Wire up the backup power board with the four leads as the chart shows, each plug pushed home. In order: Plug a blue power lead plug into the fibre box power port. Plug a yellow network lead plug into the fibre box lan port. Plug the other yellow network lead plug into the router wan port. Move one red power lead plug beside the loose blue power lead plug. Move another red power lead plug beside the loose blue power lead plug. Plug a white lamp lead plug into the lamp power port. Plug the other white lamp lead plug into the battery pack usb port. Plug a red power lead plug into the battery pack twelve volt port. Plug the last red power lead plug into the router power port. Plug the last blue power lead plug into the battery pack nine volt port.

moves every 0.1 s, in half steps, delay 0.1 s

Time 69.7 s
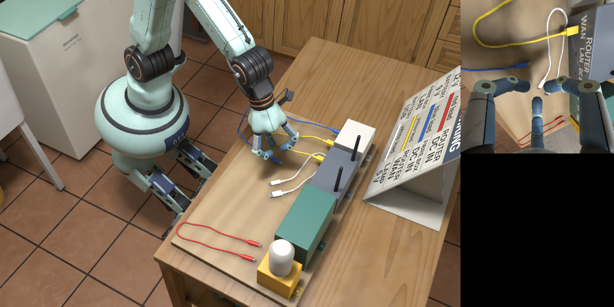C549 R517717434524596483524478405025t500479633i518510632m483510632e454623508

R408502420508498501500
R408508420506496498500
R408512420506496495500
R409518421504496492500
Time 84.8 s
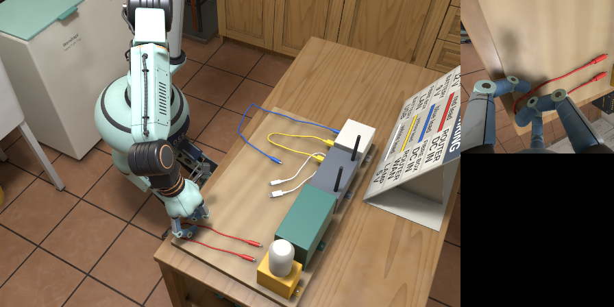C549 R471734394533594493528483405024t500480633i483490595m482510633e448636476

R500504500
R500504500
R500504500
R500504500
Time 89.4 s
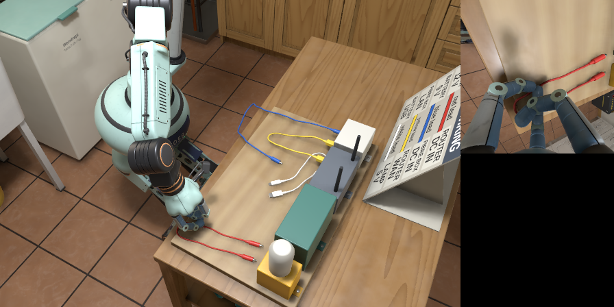C549 R471732394533594493528483405006t500489640i482490595m499502641e448635477

hold
hold
hold
Rt500502499m492503503
hold
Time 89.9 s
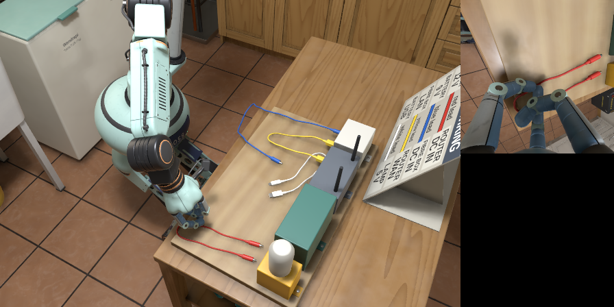C549 R471731394533594493528483405007t500489640i482490595m498503642e448635477

Rm492503503
Rm492504503
Rm493504502
hold
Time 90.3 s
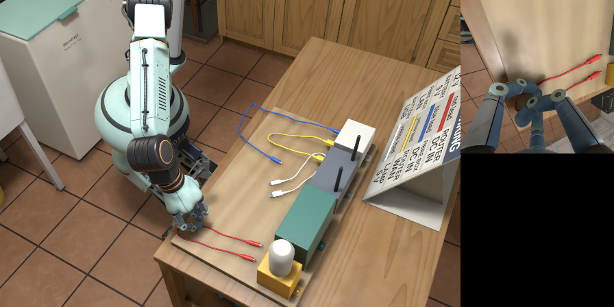C549 R471731394533594493528483405012t500491639i482490595m489506646e448635477

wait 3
Rt500497500
hold
Rt500497500
hold
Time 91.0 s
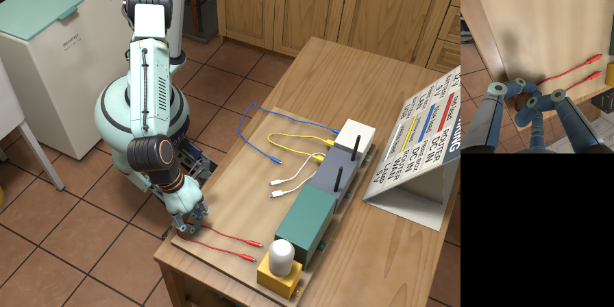C549 R471731394533594493528483405017t500488639i482490595m485509646e448635477

hold
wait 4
R503502498t500498493i523513532m502499486
R508504497t500492495i532518534m495503489
R509506498t500492496i530518529
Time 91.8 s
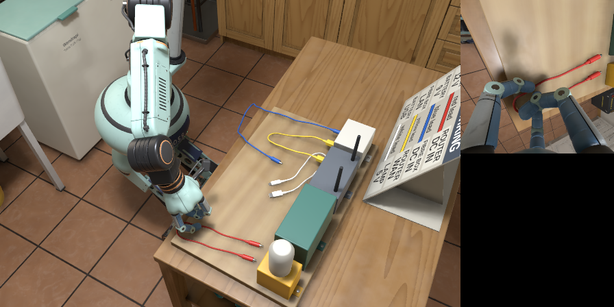C549 R471731394533594493528483405010t500486635i491494612m488507639e448635477

R504506499t500495499i520512513m495503497
hold
Rm500500498
hold
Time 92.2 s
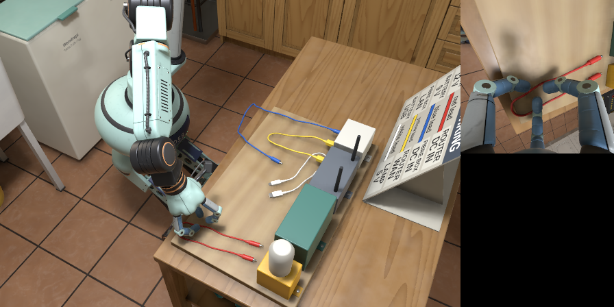C549 R472732393533594493528483405024t500479633i516509632m482510633e449635476

hold
Ri496497502
hold
Ri492495495
Ri492496494
Ri492496494
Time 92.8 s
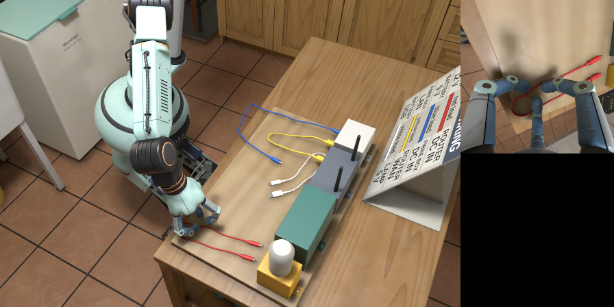C549 R472732393533594493528483405021t500479633i513507633m482510633e449635476

Ri492496494
Ri493496494
Ri493496493
Ri494496493
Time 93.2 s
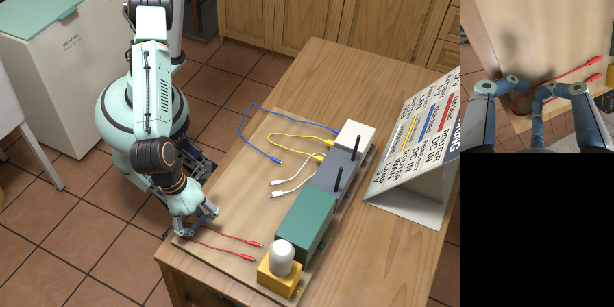C549 R472732393533594493528483405014t500479633i503502625m482510633e449635476

Ri494496493
Ri494497492
Ri494497492
Ri495497492
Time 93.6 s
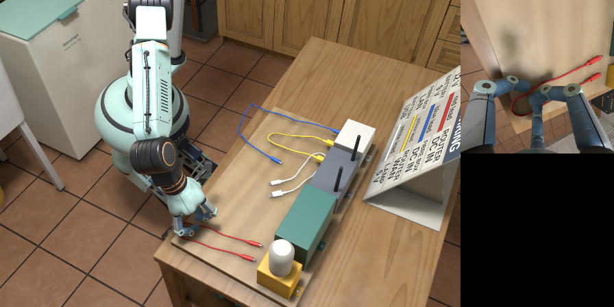C549 R472732393533594493528483405015t500479633i496497616m482510633e449635476

R502504499i495497492
R500510497i496497492
R500512497i496498493
R499512498i496498494
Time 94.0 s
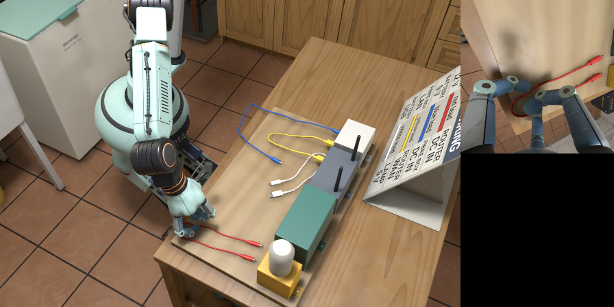C549 R472733393533594493528483405020t500479633i490494607m482510633e449636476

R499508498i496498494
R500506500i496498495
Ri496498495
R500502500i497498496
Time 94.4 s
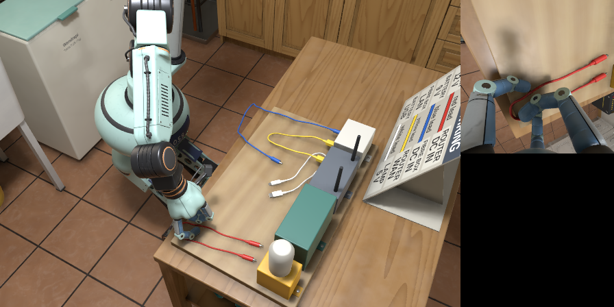C549 R472735393533594493528483405023t500479633i485491600m482510633e449636475

R500504500
R500504500
R500500500
hold
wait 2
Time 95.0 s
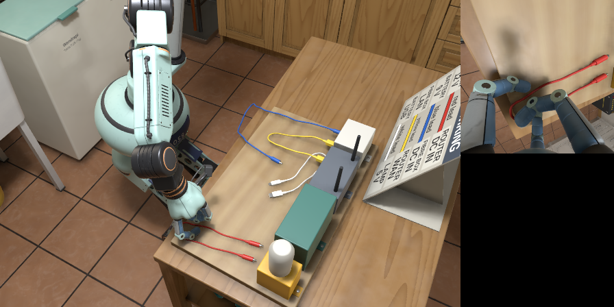C549 R472735393533594493528483405025t500480633i482490596m482511632e449637475

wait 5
Rt500504505m504497502
hold
R500500500t500504505
Rt500504504m505498501
Rt500505504m505498501
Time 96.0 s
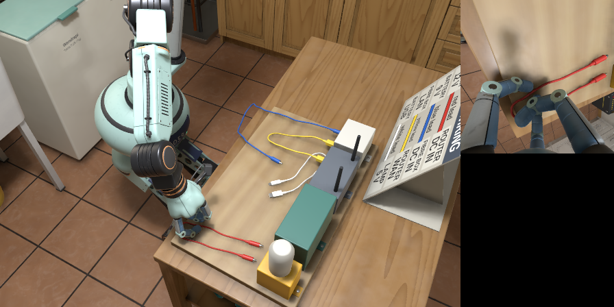C549 R472735393533594493528483405019t500485637i482490596m486508635e449636475

Rt500505504m505497501
Rt500507501m504497501
Rt500511497m504497501
Rt500513493m505497501
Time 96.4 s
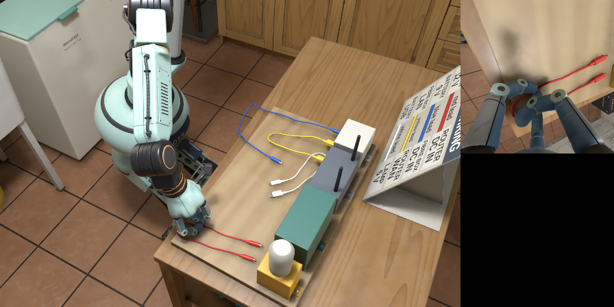C549 R472734393533594493528483405009t500493639i482490596m491505636e449636475

Rt500513492
Rt500513492
Rt500513492m505497501
Rt500513492
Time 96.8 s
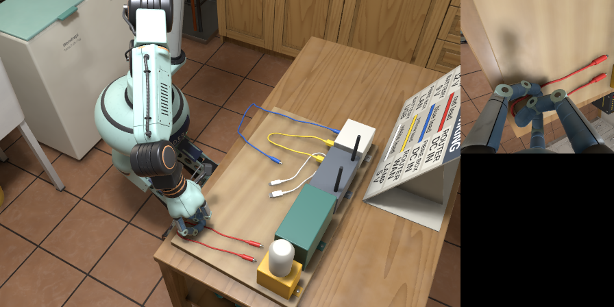C549 R472735393533594493528483405006t500497639i482490596m492506638e449636475

R503504498t500513492
R503500500m505496499
R502498509
R499498518m506494498
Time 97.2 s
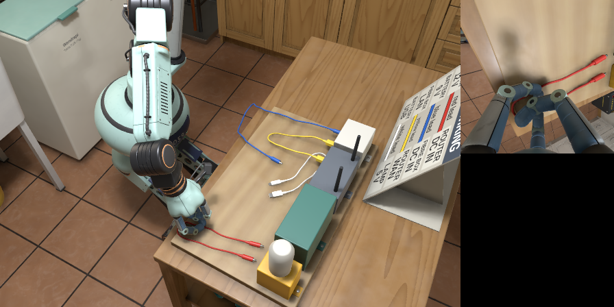C549 R472734394533594493528483405006t500501639i482490596m492508640e449636476

R498496527m506493497
R498498527t500509493
R501500517
hold
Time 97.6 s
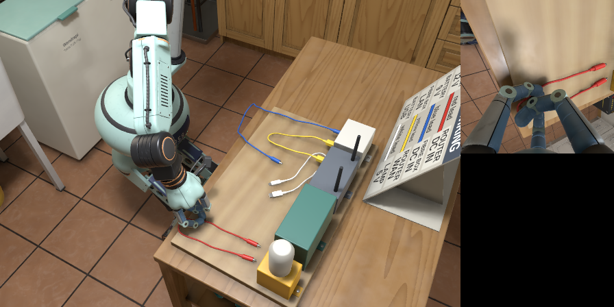C549 R472733399533594493528483406007t500502638i482490596m492509641e449633480

R500500500
R500500500
R499500506500502500500
R497498522500512500500
R495496542500522500500
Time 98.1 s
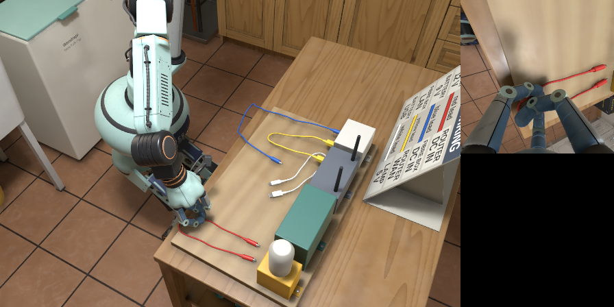C549 R472733399533594493527483405007t500502638i482490596m492509641e449633481

R499496560500530500500
R506498569500536500500
R513500571500538500500
R520500571500540500500
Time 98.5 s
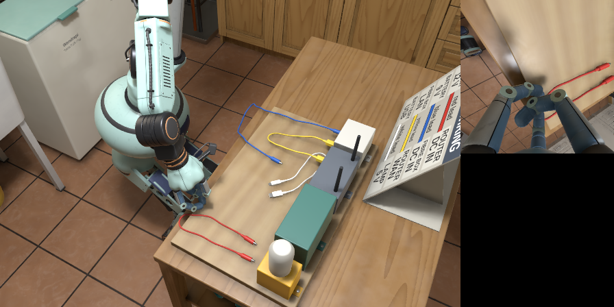C549 R472733413531594484503482402007t500502638i482490596m492509641e449625497

R525500567501538502500
R531500565501538502500
R534500562500538500500
R536500561500538500500
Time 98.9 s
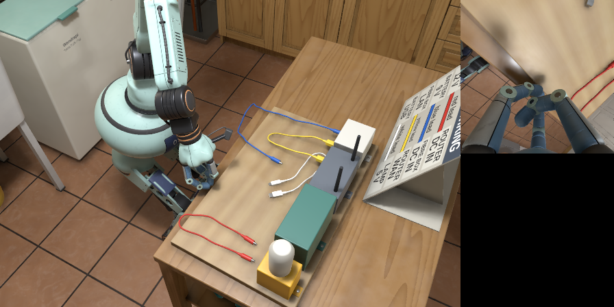C549 R478733427524594476474482405007t500502638i482490596m492509641e448621512

R540500563502538499500
R539500559502538499500
R532500546501532502500
R523498533500524500500
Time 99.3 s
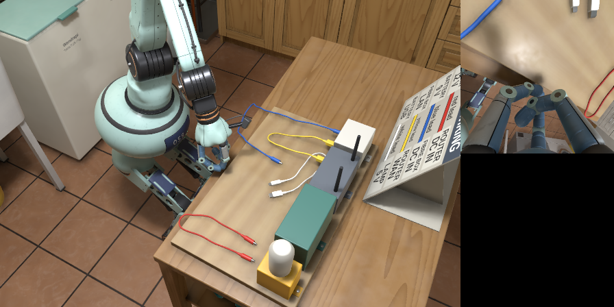C549 R485733439518594470452482414007t500502638i482490596m492509641e446619519

R512500516
R504500505502504499500
hold
hold
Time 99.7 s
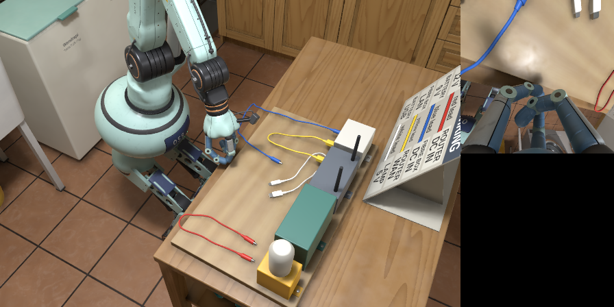C549 R488733443515594469443482420007t500502638i482490596m492509641e444619520

R502478486t500493494i516509529m500496492
R505456468501498502500t500477497i531518535m488503495
R510452441501490502500t500479496i529517528m488504496
R514458415502482503500t500486498i522513514m492504497
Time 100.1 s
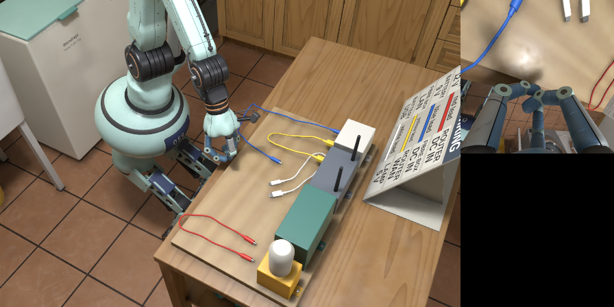C549 R489728440515594469443483420002t500493635i494496619m490507636e444619521

R517468399503476500500i513507506
R517480397502474499500i507504503m500499498
R517488397499470498500
R516494395498468494500
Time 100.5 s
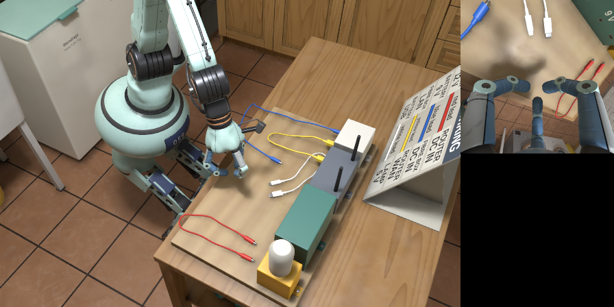C549 R492721419519595474457484411024t500479633i516509632m482511633e451622508

R516502395495468491500
R517510397491466489500
R517526399488468489500
R513538408488472489500
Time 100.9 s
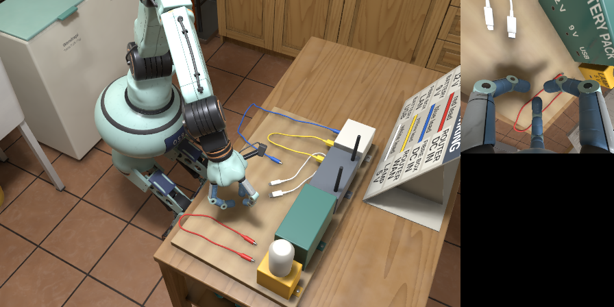C549 R496722394531592478483482403025t500479633i517510633m482510633e456633484

R510542438492482493500
R506538472
R504524492
hold
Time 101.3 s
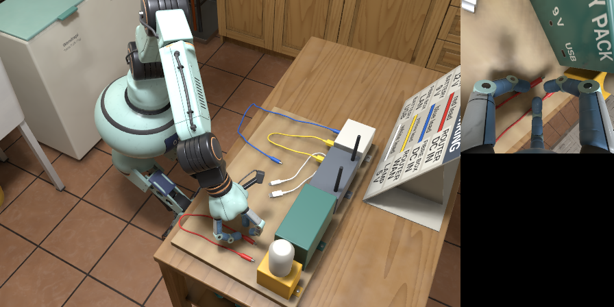C549 R498729383537590478493479402025t500479633i517510633m482510633e457639475

hold
hold
Ri496498502
Ri493496497
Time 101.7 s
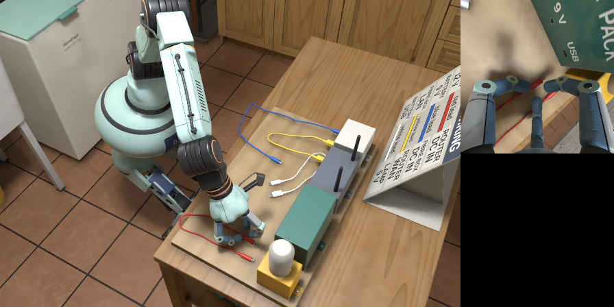C549 R498730383537590477492479403025t500479633i517510633m482510633e457639475

Ri492495495
Ri492495494
Ri492496494
Ri493496494
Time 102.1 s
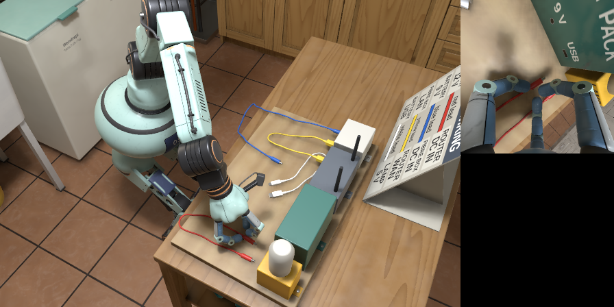C549 R498730383537590477492479403018t500479633i508505628m482510633e457639475

Ri493496493
Ri493496493
Ri494496493
Ri494497493
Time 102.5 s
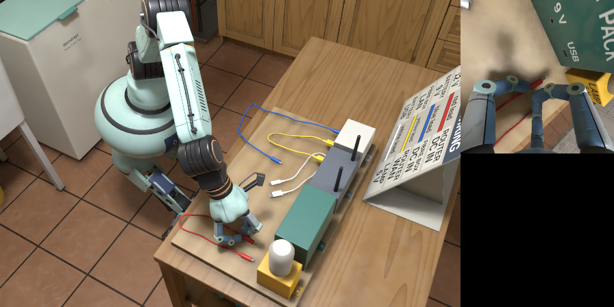C549 R498730383537590477492479403012t500479633i500500620m482510633e457639475

Ri494497492
Ri495497492
Ri495497492
R498504501499500498500i496497493
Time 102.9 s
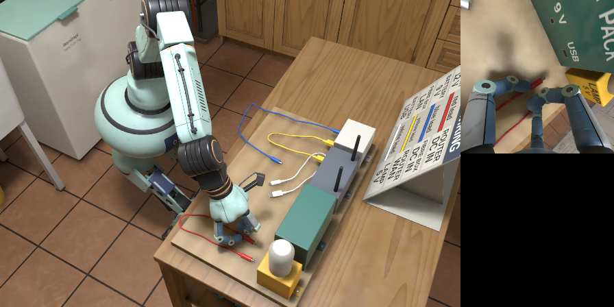C549 R498730383537590477492479403017t500479633i493496611m482510633e457639475

R498508501i496497494
R497510502i496498495
R498510501500498500500i496498495
R498508501i496498495
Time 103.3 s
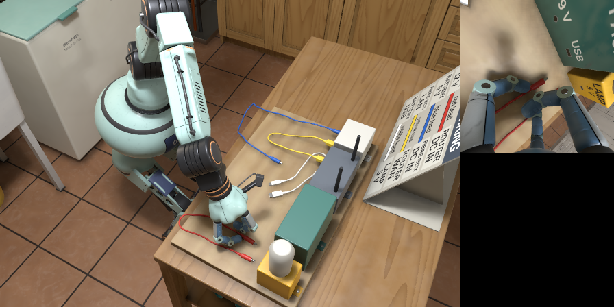C549 R498732383537590477492478403021t500479633i488493604m482510633e457639475

R500508500i496498495
R500508500i496498495
R500510500i497498495
hold
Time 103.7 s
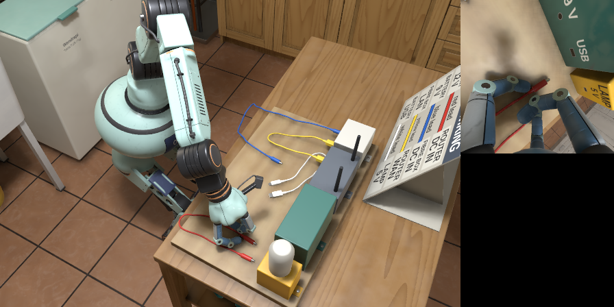C549 R498734383537590477493478403024t500479633i484491598m482510633e457640474

R500504500
R500504500
R500504500
hold
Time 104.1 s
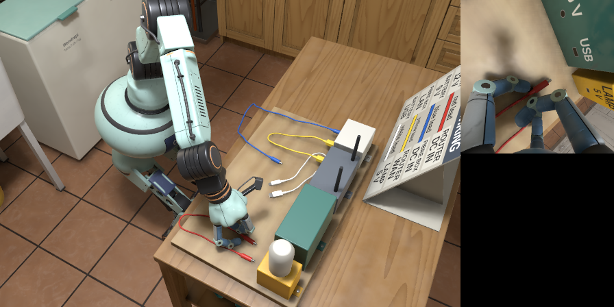C549 R498735383537590477493478403025t500479633i482490595m482510633e457640474

R500504500
hold
R500500500
hold
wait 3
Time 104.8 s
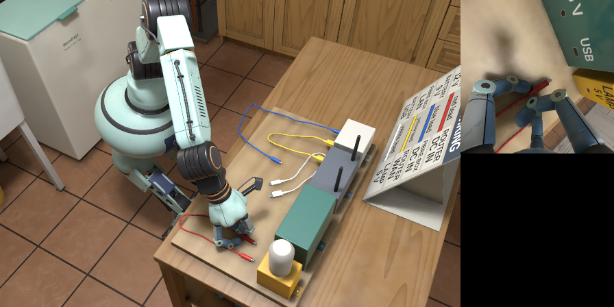C549 R498735383537590477493478403025t500479633i482490595m482510633e457640474

hold
hold
R501498502
hold
R500500500
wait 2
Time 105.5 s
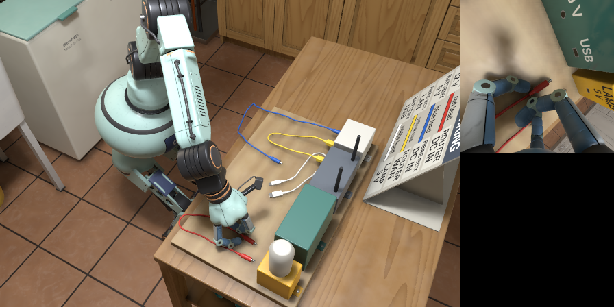C549 R498735383537590477493478403025t500479633i482490595m482510633e457640474

Rt500506504m505498502
Rt500504505m505498501
Rt500505504m505498501
Rt500505504m504497501
Rt500506503m504497501
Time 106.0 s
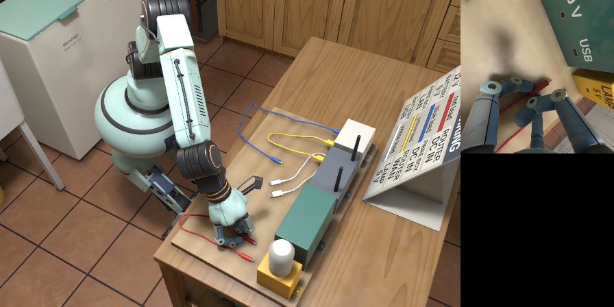C549 R498734383538590477493478403019t500484637i482490595m486508634e457640474

Rt500507502m505497500
Rt500510498m506497498
Rt500513493m506496497
Rt500513493m506495497
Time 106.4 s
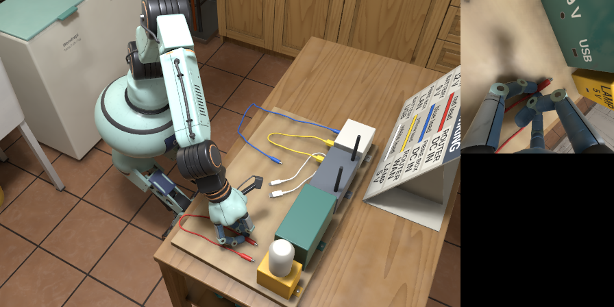C549 R498734383538590477493478403011t500492639i482490595m490507636e457640474

Rt500513492m506494496
Rt500513492
Rt500513492
R501498502t500513491
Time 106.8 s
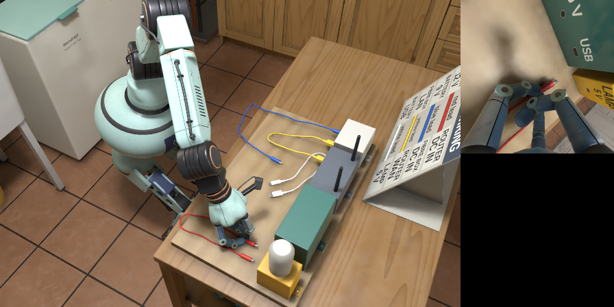C549 R498735383537590477493478403008t500499637i482490595m490511637e457640474

R498484514t500513491
R496470531500496500500t500513491
R496468549501480504500
R495476561500462510500
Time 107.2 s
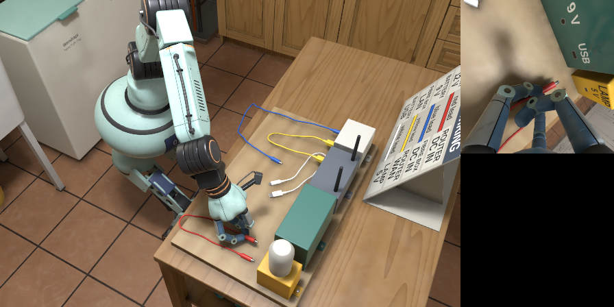C549 R498731386538590477494478403009t500502637i482490595m490513637e456637477

R497484564500448510500
R498488565502442509500
R497492567502440509500
R497496567502440506500
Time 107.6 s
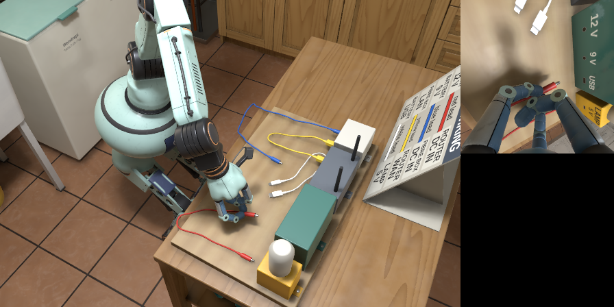C549 R497727400537592490529479407010t500502637i482490595m490513637e455633483

R499498567504440505500
R499500567504440505500
R499502567504440502500
R500504564504442499500
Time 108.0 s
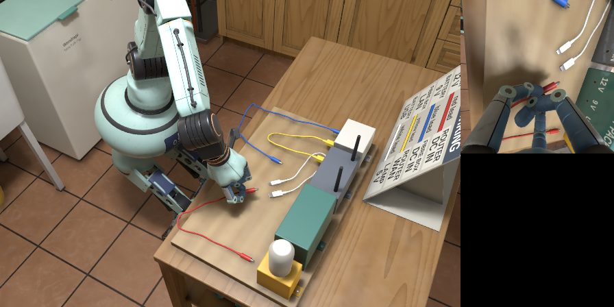C549 R497727416534594507567481429010t500502637i482490595m490513637e455631487

R501508566505440496500
R501510566506442495500
R502516567506450495500
R502522567505460493500
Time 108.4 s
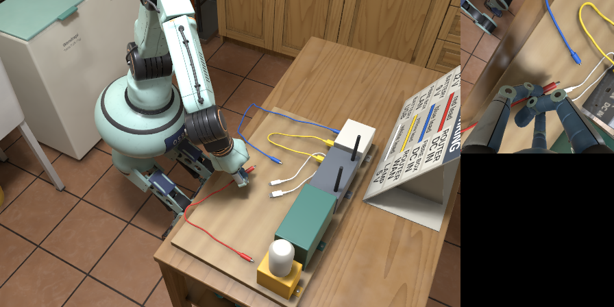C549 R497729432528592526593481468010t500502637i482490595m490513637e456630490

R501526550503478498500
R501526530
R500516510
R500506503502500499500
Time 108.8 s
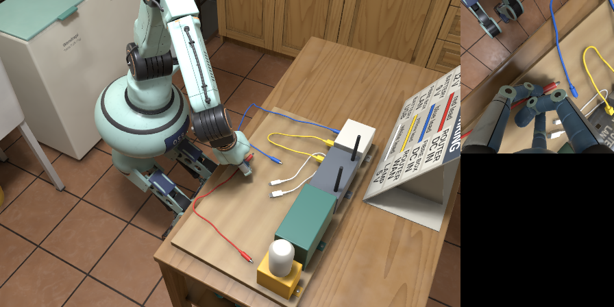C549 R497734442525592531596480481010t500502637i482490595m490513637e457629491

hold
hold
Rt500493504m496502499
Rt500493502
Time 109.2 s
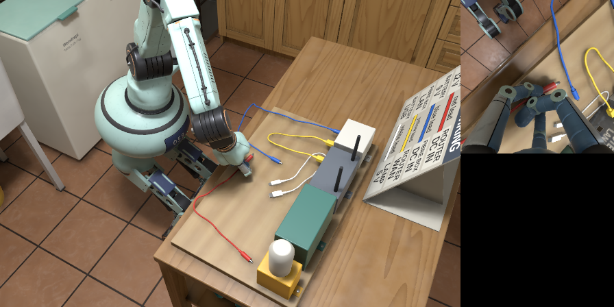C549 R497734442526591532596479481010t500502637i482490595m490513637e457630491

Rt500493502m489501504
Rt500493501m493499504
Rt500493501m501495502
Rt500493501m502492501
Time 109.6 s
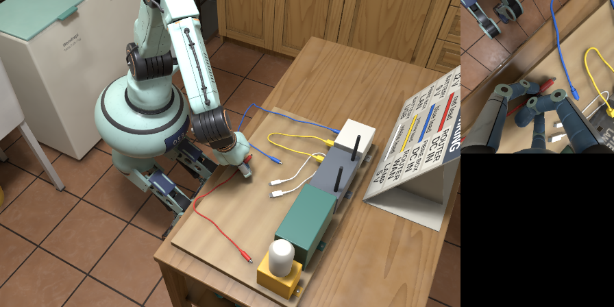C549 R497734442526591532596479481016t500494640i482490595m484514638e457630491

Rt500493501m501490501
Rt500493501m501490501
Rt500493501m501492501
Rt500493500m500496501
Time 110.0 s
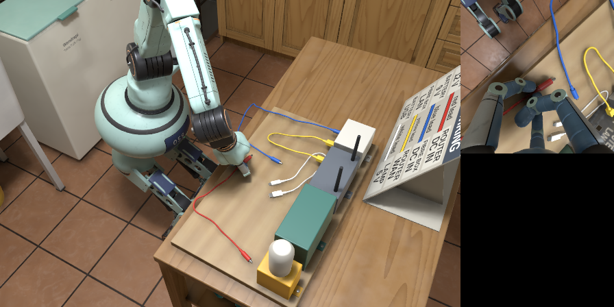C549 R497734442526591531596479481015t500487640i482490595m488506639e457629491

Rt500493500m498501503
Rt500493500m495508504
R499500498t500496500m494507504
R499480486t500501500m498502501
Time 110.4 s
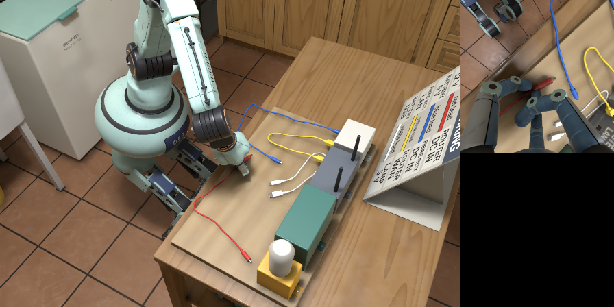C549 R497734442526591531596479481019t500480639i482490595m489506640e457629491

R499460467498504501500i501501500m499497499
R500454446497524505500t500498498i513507517m495500495
R500460429496548511500t500494496i521512526m492504493
R499470422494560512500t500497496i525514528m494505495
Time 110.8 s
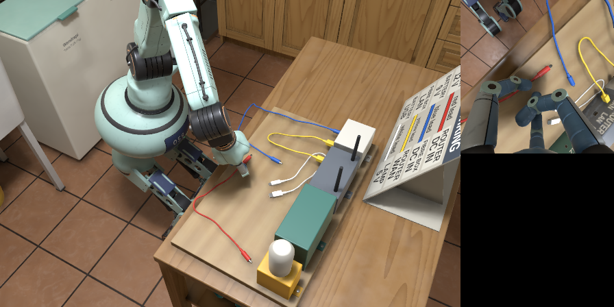C549 R497726433527593527593482469018t500480637i488493604m485507638e456630490

R499480422493564511500t500500497i518511517m498503497
R499484422492568506500t500502498i516510513m500501498
R499488422492568503500i511507508
R499492419494568502500t500501499m501500499
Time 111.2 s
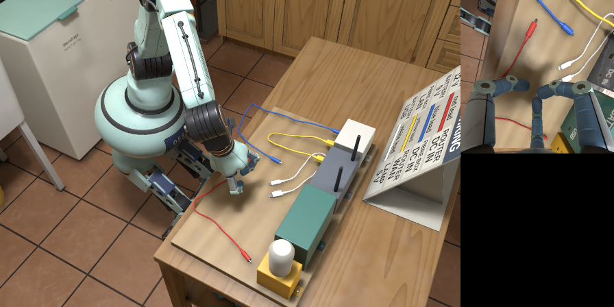C549 R497722417529595511573485434020t500478634i509506627m481511634e455631488

R501496420494566499500i504502502
R501498420493568495500i502501501
R498500420494570492500
R498506420493568491500
